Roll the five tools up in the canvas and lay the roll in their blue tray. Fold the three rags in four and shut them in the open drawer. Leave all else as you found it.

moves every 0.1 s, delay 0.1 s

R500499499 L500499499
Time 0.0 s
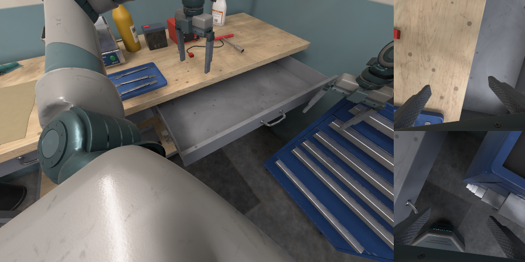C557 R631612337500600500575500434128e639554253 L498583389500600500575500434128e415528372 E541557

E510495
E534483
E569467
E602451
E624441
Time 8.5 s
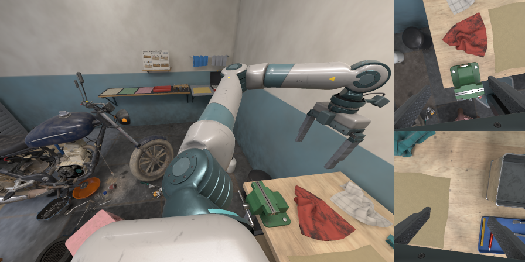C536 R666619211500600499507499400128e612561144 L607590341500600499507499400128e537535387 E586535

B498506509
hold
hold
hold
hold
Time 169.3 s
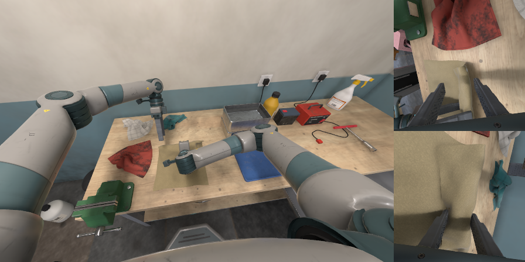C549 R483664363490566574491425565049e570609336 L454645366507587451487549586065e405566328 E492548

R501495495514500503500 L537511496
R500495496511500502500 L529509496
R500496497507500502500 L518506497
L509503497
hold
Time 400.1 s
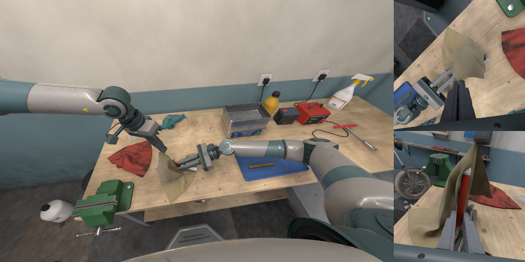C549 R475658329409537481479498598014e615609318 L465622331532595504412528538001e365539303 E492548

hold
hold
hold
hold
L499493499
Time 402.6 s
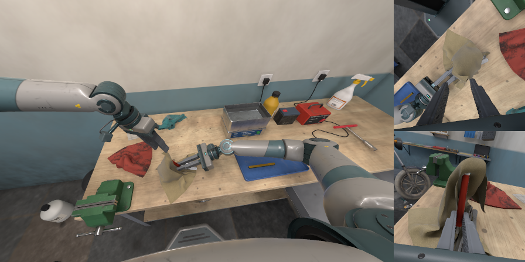C549 R475658329409537481479498598014e615609318 L464618330532595504412528539048e363538301 E492548

L499493482502516502503e501493499
L500493479502519503500
L501493477502521503500
L501494475502523503500
L501495476503523503503
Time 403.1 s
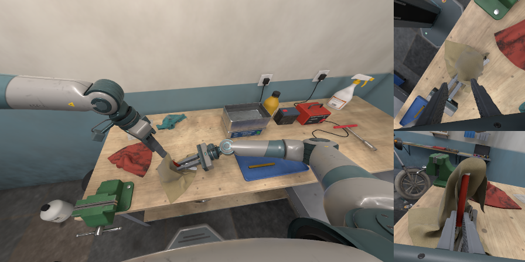C549 R475658329409537481479498598014e615609319 L463615323529596499424524560051e363535300 E492548

L501496476502523503500
L502496477502523503500
L502497478502522503500
L503498480502521502500e509496507
L503502481501520502500
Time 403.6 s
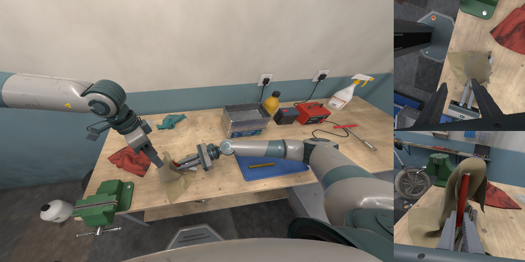C549 R475658329409537481479498598014e615609319 L464613313524597494447518583054e365533302 E492548

L502505482501520502500
L502508483501521502500
L502510484501520502500
L502510486501518502500
L502509487501515501500
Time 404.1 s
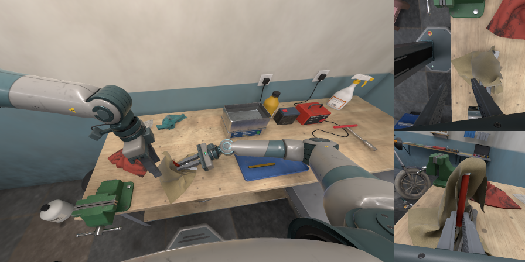C549 R475658329409537481479498598014e615609319 L464615307519598490470516594054e369533306 E492548

L501506491501510501500
hold
L500500498500502500500
hold
hold
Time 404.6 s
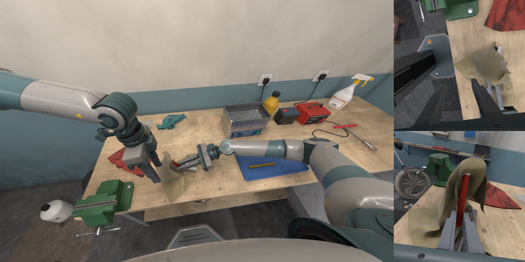C549 R475658329409537481479498598014e615609319 L465618303516598488486514598054e371535308 E492548

hold
L502510498502500502500
L504521497503500504500e515505514
L506533496504500506500
L507540497505500508500
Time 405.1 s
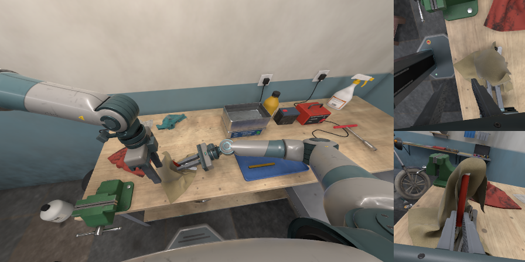C549 R475658329409537481479498598014e615609319 L465621303514598489486513598054e373536310 E492548

L508545496506500508500
L508548496507500508500
L507549496506500507500e535534525
L506550497505500506500
L504550498
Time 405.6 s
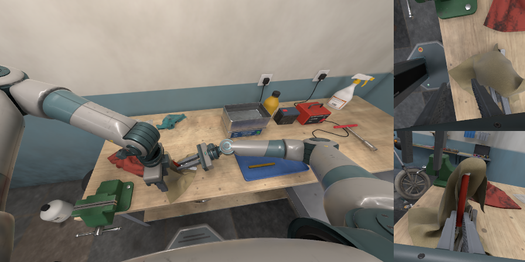C549 R475658329409537481479498598014e615608318 L468637302504600496486505599054e387546321 E492548

L503550499
L501550500e507541501
L501550501501500500500
L501545500
L501537500
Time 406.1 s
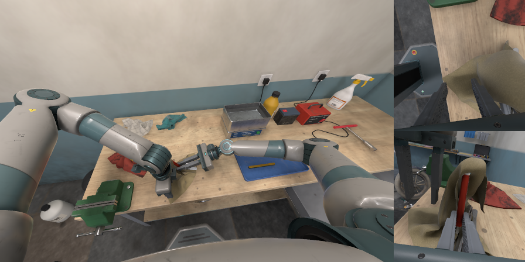C549 R475658329409537481479498598014e615609318 L470661302500600499485501599054e394564325 E492548

L500523500
hold
L499503499
L500500499
hold
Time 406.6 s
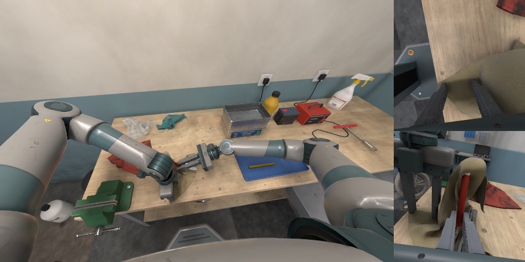C549 R475658329409537481479498598014e615609318 L470671303500600499485501599054e394572324 E492548

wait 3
L500500499
L500501499
L500503499
L499503499500500500497
L499503499500500500496
hold
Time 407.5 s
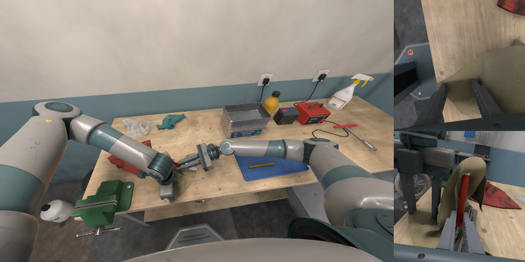C549 R475658329409537481479498598014e615609318 L470671303500600500485500599054e395572324 E492548

L499503499500500500503
L499502499
hold
L499502499500500500492
hold
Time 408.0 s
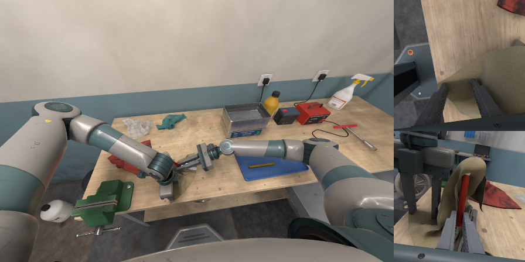C549 R475658329409537481479498598014e615609319 L470671303500600500486500599053e394572324 E492548

hold
hold
L499502499500500500497
hold
L499502499500500500493
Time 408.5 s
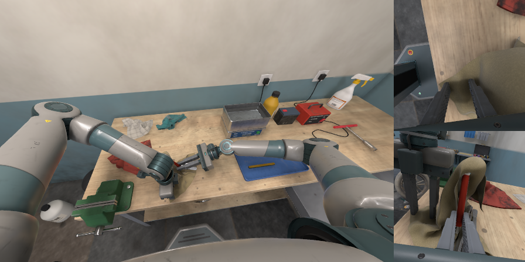C549 R475658329409537481479498598014e615609319 L470671303500600499486501599042e394572324 E492548

hold
L499501499500500500497
L499502499
L499502499500500500493
hold
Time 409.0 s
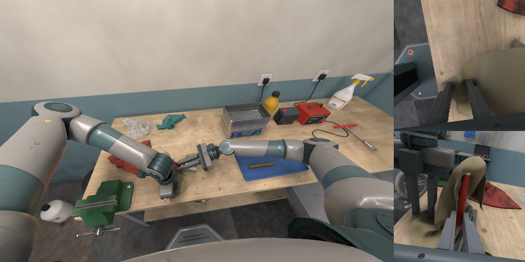C549 R475658329409537481479498598014e615609319 L470671303500600499486501599033e394572324 E492548

L499502499500500500497
hold
L499502499500499500494
hold
L500502499501500500495
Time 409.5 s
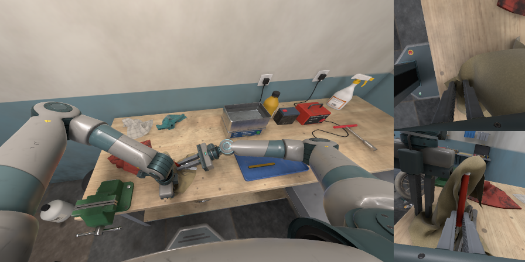C549 R475658329409537481479498598014e615609319 L470671303500600499486501599017e394572324 E492548

hold
L500502499500500500495
hold
L499502499
hold
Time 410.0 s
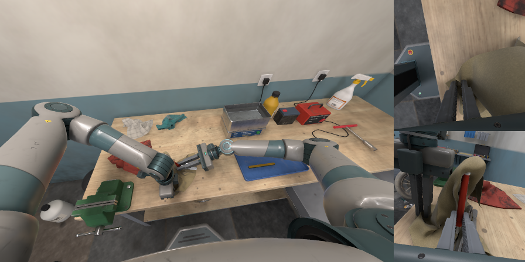C549 R475658329409537481479498598014e615609319 L470671303500600499485501599011e394573324 E492548

hold
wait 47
L499502499501500500495
hold
hold
hold
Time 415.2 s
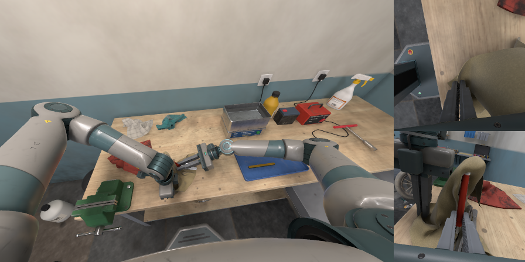C549 R475658329409537481479498598014e615609319 L470671303500600500485500599004e394573324 E492548

hold
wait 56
L499498499
L499497499
hold
hold
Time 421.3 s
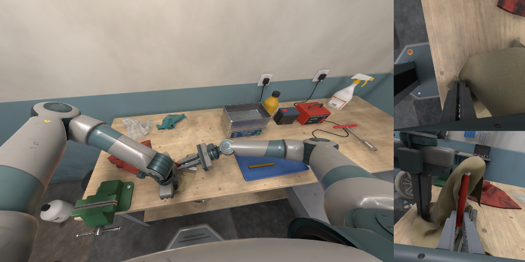C549 R475658329409537481479498598014e615609318 L470671303500600500485500599003e394572324 E492548

hold
hold
L500499499
hold
hold
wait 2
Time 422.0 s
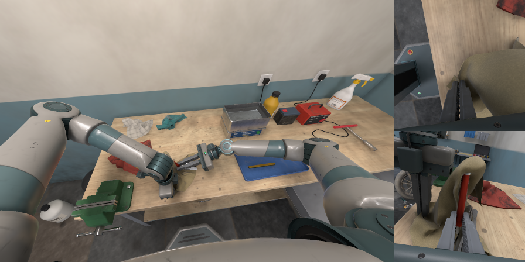C549 R475658329409537481479498598014e615609318 L470671303500600500485500599003e394572324 E492548

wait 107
L500500499
L500503499
L500505499
L499505498
L499504498
L499503498
L499502498499500500505
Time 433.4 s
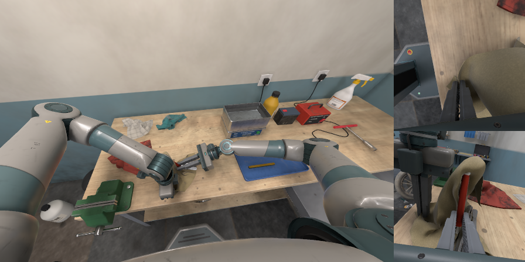C549 R475658329409537481479498598014e615609319 L470671303500600500485500599003e394573324 E492548

L499501498
L499500499500500500495
L500501499500500500500
hold
hold
